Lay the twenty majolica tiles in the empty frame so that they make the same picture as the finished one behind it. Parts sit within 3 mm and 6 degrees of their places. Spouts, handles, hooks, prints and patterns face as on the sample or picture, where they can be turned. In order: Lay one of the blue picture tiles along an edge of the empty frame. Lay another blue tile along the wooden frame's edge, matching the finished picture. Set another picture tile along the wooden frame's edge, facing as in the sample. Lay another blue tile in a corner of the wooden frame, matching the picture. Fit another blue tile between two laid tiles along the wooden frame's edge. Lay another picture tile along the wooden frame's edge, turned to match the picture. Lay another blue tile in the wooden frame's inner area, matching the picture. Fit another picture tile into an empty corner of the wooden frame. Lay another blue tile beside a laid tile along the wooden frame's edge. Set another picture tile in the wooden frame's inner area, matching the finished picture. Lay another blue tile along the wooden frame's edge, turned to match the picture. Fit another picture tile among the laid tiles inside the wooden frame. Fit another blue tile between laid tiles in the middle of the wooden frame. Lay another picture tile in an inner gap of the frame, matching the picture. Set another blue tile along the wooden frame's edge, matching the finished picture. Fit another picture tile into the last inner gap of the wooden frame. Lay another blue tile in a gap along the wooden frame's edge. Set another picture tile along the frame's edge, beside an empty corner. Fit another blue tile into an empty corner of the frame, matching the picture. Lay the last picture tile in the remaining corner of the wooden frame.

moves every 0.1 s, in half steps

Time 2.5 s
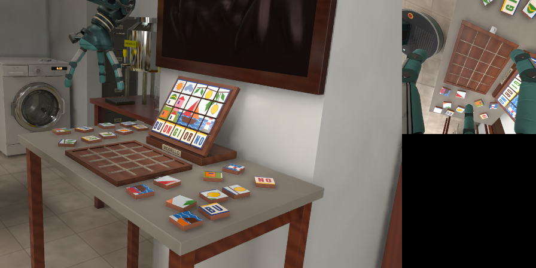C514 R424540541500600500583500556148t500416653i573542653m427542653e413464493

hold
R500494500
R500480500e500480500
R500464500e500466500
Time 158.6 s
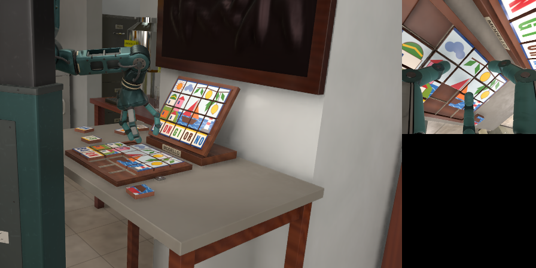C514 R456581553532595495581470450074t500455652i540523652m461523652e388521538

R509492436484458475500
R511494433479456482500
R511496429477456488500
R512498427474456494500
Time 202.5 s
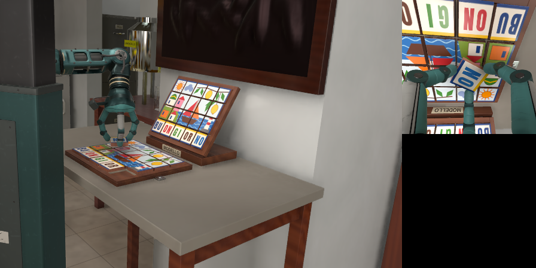C514 R439584549498600507477493597054t500468651i532519652m468518652e379519529

R530502416502562504500
R529500414502562504500i487494496m513494496
R527500412500562506500i487494496m513494496
R527500412501560508500i487494496m513494496
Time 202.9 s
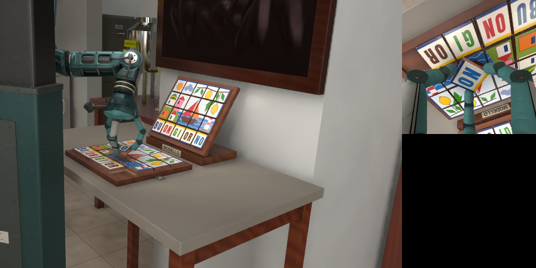C514 R445584530498599510525491596054t500468651i532519652m468518652e383521538

R525502410501560508500i487494496m513494496
R525504410501560508500i487494496m513494496
R522504417499554508500i487494496m513494496
R519504431500544506500i487494496m513494496
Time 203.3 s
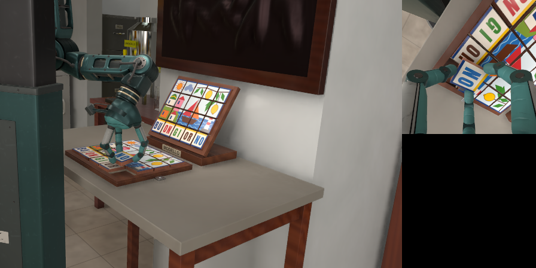C514 R449585511497599513564492577054t500468651i532519652m468518652e398521537

R514506451500534504500i487494496m513494496
R508504469500522504500i487494496m513494496
R505502484500510502500i487494496m513494496
Ri487494496m513494496
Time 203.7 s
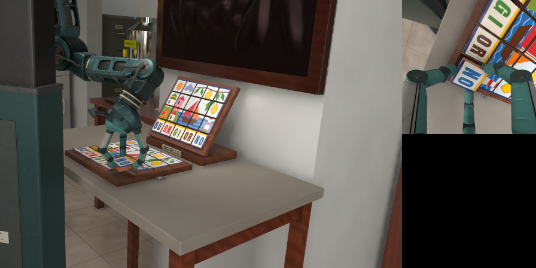C514 R451586505497599514574493567054t500468651i532519652m468518652e405520534

Ri487494496m513494496
Ri487494496m513495496
R500502500i487494496m513495496
R500512500i487494496m513495496
R498522498i487494496m513495496
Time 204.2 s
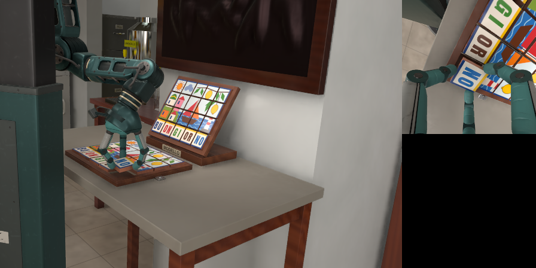C514 R451587505497599514574493567054t500468651i532519652m468518652e405520534

R498522498i487494496m513495496
R500514498i487494496m513495496
R500508496i487494496m513495496
R501504492t500504499i490496498m510496498
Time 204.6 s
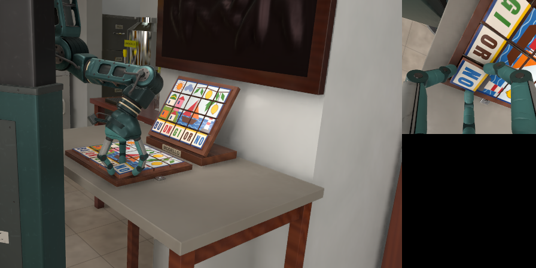C514 R451591504497599514574493567054t500468651i532519652m468518652e406520533

Rt500501499i497498499m503499499
Rt500499500i501500500m499500500
Rt500499500m499501500
Rt500498500i501501500m498501500
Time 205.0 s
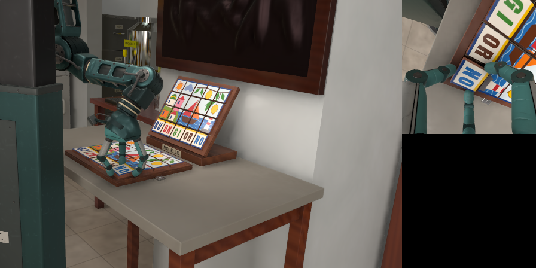C514 R451591504497599514574493567058t500466651i534520652m467519652e406520533

R500500500t500497500i501501500m498501500
Rt500493500i504502500m496503500
Rt500494501
Rt500495501i502501500m496502500
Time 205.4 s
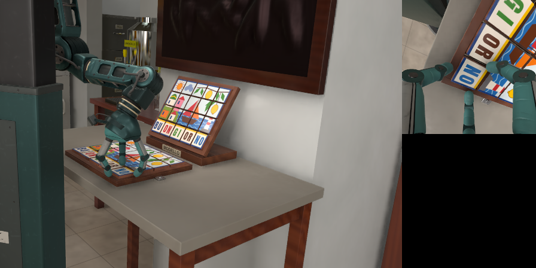C514 R451591504497599514574493567068t500459652i537522652m463521652e406520533

hold
Rm497502500
Rt500499500m498501501
Rm500500501
hold
hold
Rm501499500
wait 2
R498480500
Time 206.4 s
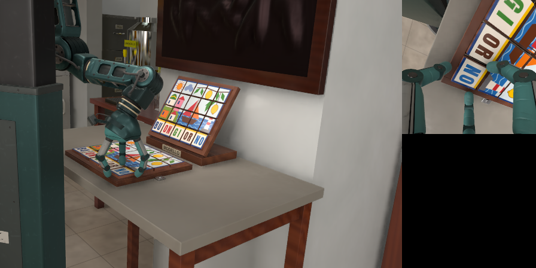C514 R451591504497599514574493567070t500457652i537522652m462522653e406520533

R498460500
R500458496496494500500m501499500
R503466492492486497500t500497500i502501500m498501500
R503462488490476495500t500491500i507504500m493504500
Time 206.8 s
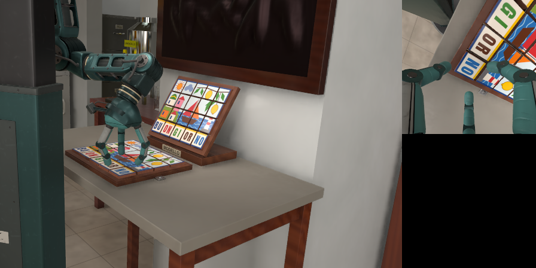C514 R451582502498599510568494573072t500456652i538522652m462522653e404521534

R501452484488468495500t500490500i509505501m492505500
R497440484488462495500i507504500
R491436487490458497500
R483442491492462497500
